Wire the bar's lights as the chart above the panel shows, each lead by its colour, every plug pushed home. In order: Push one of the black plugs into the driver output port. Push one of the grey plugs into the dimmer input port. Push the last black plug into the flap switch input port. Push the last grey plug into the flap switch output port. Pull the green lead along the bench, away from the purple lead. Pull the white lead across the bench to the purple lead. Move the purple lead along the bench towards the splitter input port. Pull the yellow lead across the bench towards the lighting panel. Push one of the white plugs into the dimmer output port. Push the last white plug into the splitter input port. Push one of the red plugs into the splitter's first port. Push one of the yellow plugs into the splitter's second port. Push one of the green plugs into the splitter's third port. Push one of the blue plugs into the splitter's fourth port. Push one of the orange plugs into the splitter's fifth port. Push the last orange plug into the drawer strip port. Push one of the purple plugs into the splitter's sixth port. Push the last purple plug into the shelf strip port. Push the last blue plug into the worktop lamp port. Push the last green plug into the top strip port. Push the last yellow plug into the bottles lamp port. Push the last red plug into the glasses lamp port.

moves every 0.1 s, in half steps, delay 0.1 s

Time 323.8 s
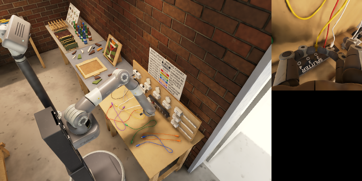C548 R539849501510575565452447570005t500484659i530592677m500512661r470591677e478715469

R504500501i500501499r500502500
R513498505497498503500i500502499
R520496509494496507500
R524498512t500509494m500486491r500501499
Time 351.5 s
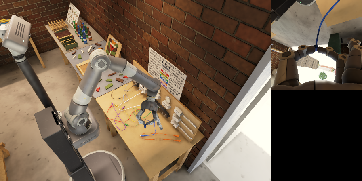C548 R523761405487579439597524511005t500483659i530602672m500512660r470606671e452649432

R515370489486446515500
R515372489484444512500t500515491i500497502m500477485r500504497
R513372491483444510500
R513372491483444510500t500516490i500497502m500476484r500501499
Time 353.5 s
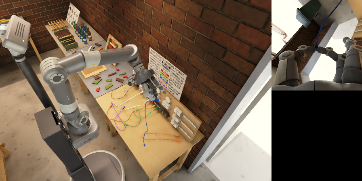C548 R531690399548561437538550578005t500483659i530593677m500512661r470607671e413635393

hold
Ri500502500
hold
hold
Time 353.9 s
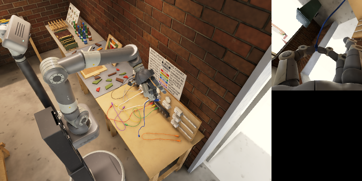C548 R531690399548561437538550578005t500483659i530595676m500512661r470607671e413635393

hold
hold
hold
hold
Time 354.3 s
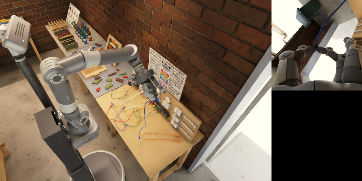C548 R531690399548561437538550578005t500483659i530595676m500512661r470607671e413635393

hold
hold
hold
hold
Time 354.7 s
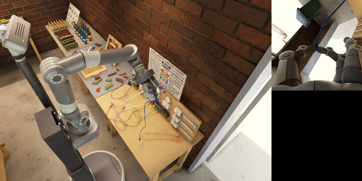C548 R531690399548561437538550578005t500483659i530595676m500512661r470607671e413635393

hold
hold
hold
hold
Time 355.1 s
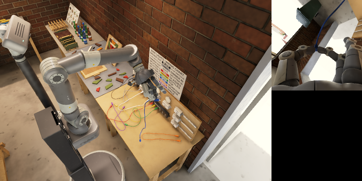C548 R531690399548561437538550578005t500483659i530595676m500512661r470607671e413635393

hold
hold
hold
hold
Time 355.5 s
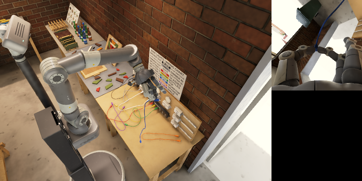C548 R531690399548561437538550578005t500483659i530595676m500512661r470607671e413635393

hold
hold
hold
hold
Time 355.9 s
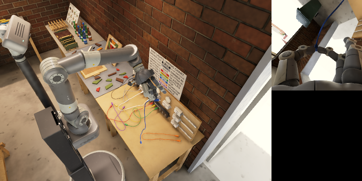C548 R531690399548561437538550578005t500483659i530595676m500512661r470607671e413635393

hold
hold
hold
hold
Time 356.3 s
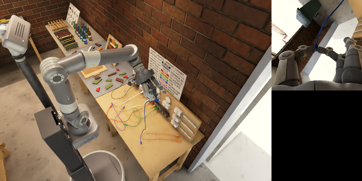C548 R531690399548561437538550578005t500483659i530595676m500512661r470607671e413635393

hold
hold
hold
hold
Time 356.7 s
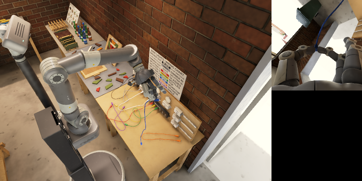C548 R531690399548561437538550578005t500483659i530595676m500512661r470607671e413635393

hold
hold
hold
hold
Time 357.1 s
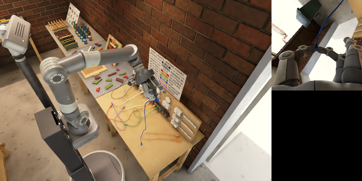C548 R531690399548561437538550578005t500483659i530595676m500512661r470607671e413635393

hold
R502516501504504509500
R503536503510508519500
R509558504512514532500
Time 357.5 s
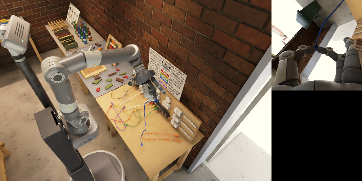C548 R531693399542566438537550578005t500483659i530595676m500512661r470607671e416635396

R509576504514518541500t500509495m500486491r500501499
R503594505516518541500t500510494m500483489
R491606504518518536500t500512492m500481487
R470612503515512522500t500514491m500479485
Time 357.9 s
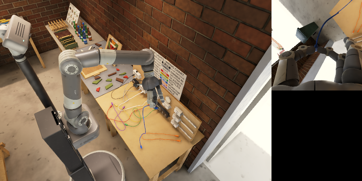C548 R531714400511581442532552579005t500483659i530595676m500512661r470604673e430637412

R456614503510506509500t500515490m500476483
R447612505510504503500t500517489m500474481
R445612506509502498500
R447612505509502498500
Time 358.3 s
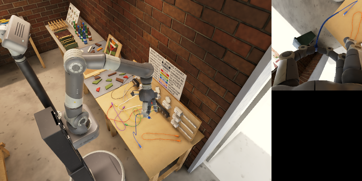C548 R520740401505585447534548581005t500483659i530595676m500512660r470603673e431637413

R447612505509502498500
R447610505509502498500
R449610507511500499500
R455612515511496497500
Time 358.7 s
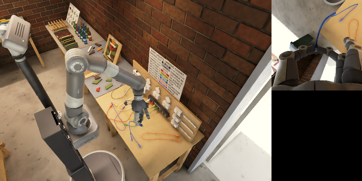C548 R509765403505587452535543583005t500483659i530595676m500512660r470603673e434638416

R463614523514492493500
R476612537519486490500
R493608552523478490500e533522550
R511596567526470488500
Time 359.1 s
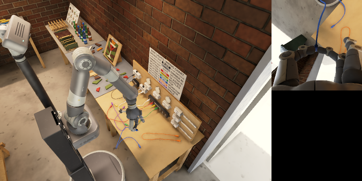C548 R504790411515592463529531590005t500483659i530595676m500511660r470603673e441643426

R529584578531464485500
R542572585535460486500
R550564587537458487500
R555562589536458489500
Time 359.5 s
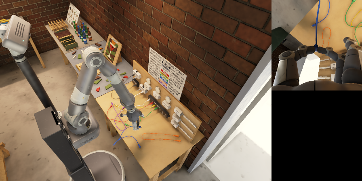C548 R512807429530595491504508600005t500483659i530595677m500511660r470603673e451651436

R557562589536458491500
R560562588537460493500
R560564586538460497500e606570482
R562564586539460500500
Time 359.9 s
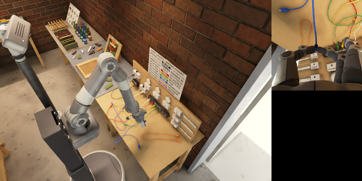C548 R524822450532592525475483595005t500483659i530595677m500511660r470603673e471664438

R562564586539462502500
R561560582534466503500
R558558577530472506500
R555552568523480506500
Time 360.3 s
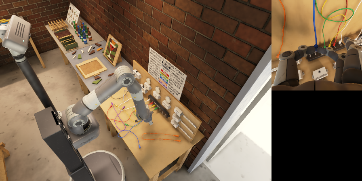C548 R536835469519583553455459579005t500483659i530595677m500511660r470603673e492684430

R553548559517488505500e544582497
R552544555514494504500
R547540549510496503500
R541534540508498500500
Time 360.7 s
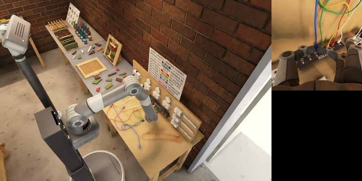C548 R546845481511578562452449572005t500483659i530595677m500511660r470603673e499701430

R533526531506500500500
R520514518
hold
R504498501t500516489i500499500m500477484r500504497
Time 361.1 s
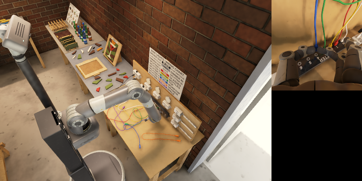C548 R550849485511576564452447570005t500483659i530595677m500511660r470603673e501707431

Rt500512491i500497501m500482488r500503498
Rt500509494i500496501m500487492r500502498
Ri500498501m500488493r500504497
Ri500501500r500505497
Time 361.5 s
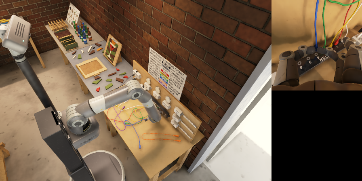C548 R550849486511576564452447570005t500483659i530591678m500511661r470600675e501707431

Rt500508495i500502499r500507496
hold
hold
R509498506499494502500
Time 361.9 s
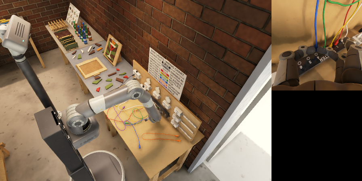C548 R550849485511576564452447570005t500483659i530593677m500511661r470607671e501707431

R516496510499490504500
R520496511
R520498511
R516498510
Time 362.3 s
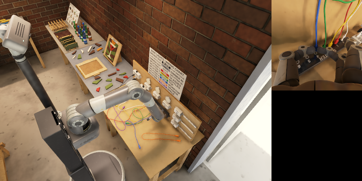C548 R554848488507576564450447569005t500483659i530593677m500511661r470607671e501710433

R514500510
R510502509
R506502508
R505500505
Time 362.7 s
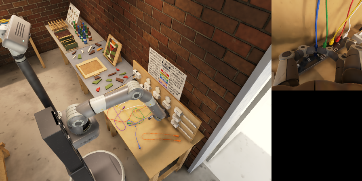C548 R556849490507576564450447569005t500483659i530593677m500511661r470607671e501711434

R507498506
R509498506
R508498508t500510494i500501500m500485491
R510498509t500512492m500483489
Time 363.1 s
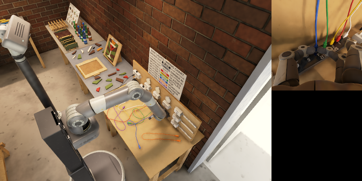C548 R557849490507576564450447569005t500483659i530594677m500512661r470607671e501712434

R510498509t500513491m500480487
R510498509t500515490m500478485
R512498511t500516489m500476483
R513498512t500517489m500475483
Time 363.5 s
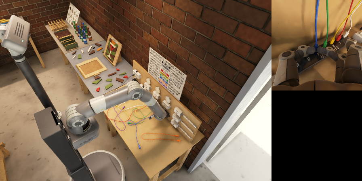C548 R558848491507577564450447569005t500483659i530594677m500512660r470607671e501712434

R515498514
R517500515m500475482
R513498512
hold
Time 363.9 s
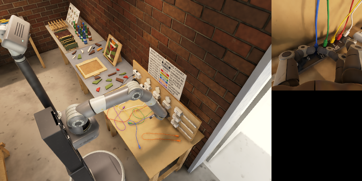C548 R559848492507577564450447569005t500483659i530594677m500512660r470607671e501713435

hold
hold
hold
R505500505t500513492m500480488
R501500504t500505497m500493496
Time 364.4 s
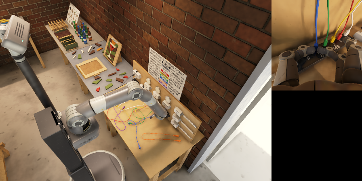C548 R560848492507576564450447569005t500483659i530594677m500512660r470607671e501713435

Rt500499500m500501500
R500498500t500498500m500502500
R489486487t500496500m500504500
R475472469t500495500m500505500
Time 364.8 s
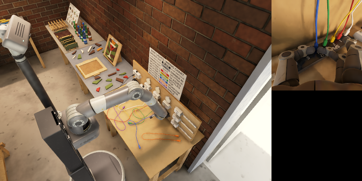C548 R559847491507576564450447569009t500481659i530594677m500513660r470607671e501711434

R467460450498500499500t500489500i500515492m500512500r500508494
R463454435496500499500i500520489m500512500r500507495
R458452417495500497500i500523486r500513490
R456452400493502496500t500498499i500515489
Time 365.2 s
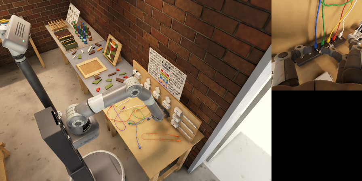C548 R551838477509578562450450570030t500472659i530614666m500525660r470615665e499696428

R473456388489502493500i500510492r500508493
R505462386486504490500t500499500i500506495r500505495
R547474399484504490500t500499500
R583486410480504489500r500505496
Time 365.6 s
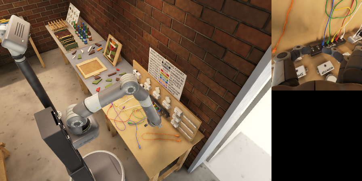C548 R552829453517582554449460576032t500471658i530624657m500527660r470620661e495685421

R605494424480504489500
R610500434481506487500
R612504436481506487500
R607512437481506487500i500500499
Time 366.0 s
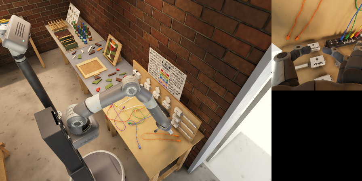C548 R575829437526587542448476582033t500471658i530624657m500527660r470623659e498691421

R594532440485504488500
R576554445486504490500i500502498
R555572454490504491500
R536578464493504494500
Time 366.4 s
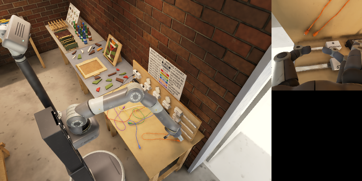C548 R593840425533589532449488585033t500471658i530622660m500527660r470623658e504706420

R522570473
R513552483497502495500
R506530491
hold
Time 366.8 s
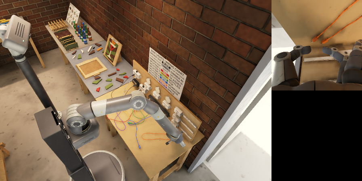C548 R596852421535589530450490586033t500471658i530623658m500527660r470623658e507717418

R501502498500500500500
hold
hold
hold
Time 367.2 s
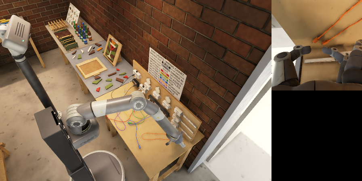C548 R596852421535589530450490586033t500471658i530623658m500527660r470623658e507718417

R503514505
R509530506500502500500
R507538504
R505534503
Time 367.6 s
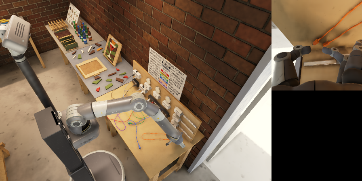C548 R597857422535589530450490586033t500471658i530623658m500527660r470623658e508723418

R501530502
R500524500
R500512500
R500504500
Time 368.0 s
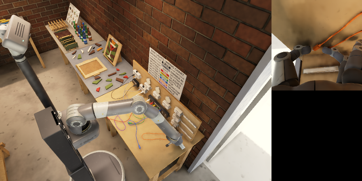C548 R598862422535589530450490586033t500471658i530623658m500527660r470623658e508728417

hold
Rt500504500i500501498m500495499
Rt500505500
Rm500495500
Rt500503500m500495500
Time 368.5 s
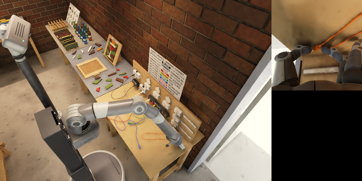C548 R598862422535589530450490586025t500474658i530620661m500523660r470623658e508728417

Rt500503500m500495500
Rt500503500m500495500
Rt500504500m500495500
Rt500504500m500495500
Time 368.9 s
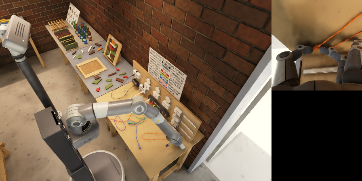C548 R598862422535589530450490586017t500477658i530619662m500517660r470623658e508728417

Rt500504500m500501500
Rt500504500
Rt500502498m500495498r500501499
Rt500507495i500502498m500484492r500498502
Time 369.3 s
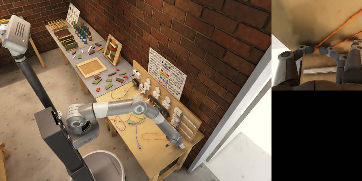C548 R598862422535589530450490586012t500481658i530619662m500517660r470623658e508728417

Rt500512492i500498501m500476486r500494505
Rt500513492i500495504m500478486r500492507
Rt500516491i500495504m500478487r500491507
Ri500497502m500477486r500492506
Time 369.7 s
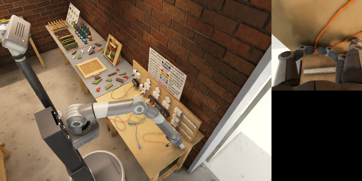C548 R598862422535589530450490586006t500482658i530613667m500511658r470617664e508728417

Rt500517489i500497502r500495504
Ri500497502r500498501
Ri500496503r500499501
R498502499
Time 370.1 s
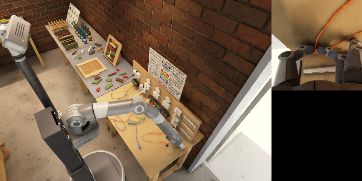C548 R598862422535589530451490586005t500482658i530611668m500511659r470608670e508728417

R491500496501508498500i500497502r500497502
R482498491500514500500r500498501
R476496490498516499500
R475496492498518499500r500499501
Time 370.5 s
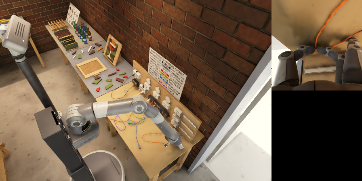C548 R595862420537589528457490589005t500482658i530607671m500511659r470606671e508723417

R475498493498520499500r500497502
R476500496500518500500m500478486r500498501
R477502500500518500500r500501499
R477504500498518499500r500500499
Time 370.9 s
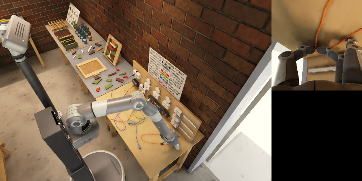C548 R590861419541589522470490595005t500482659i530606672m500511659r470604673e507718419

R477504500498518499500r500498501
R480504499498518499500r500495502
R481506501498516499500r500494503
R483506502498514499500t500513492m500483490r500497501
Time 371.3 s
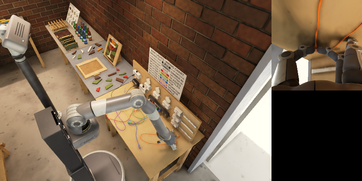C548 R585862419543589516484490598005t500482659i530606672m500511659r470601674e506715422

R489504501498508499500t500505497i500501500m500494497r500502499
Rt500499500m500501500r500504498
Rt500498500i500499501m500502500
Rt500496500i500502499m500504500
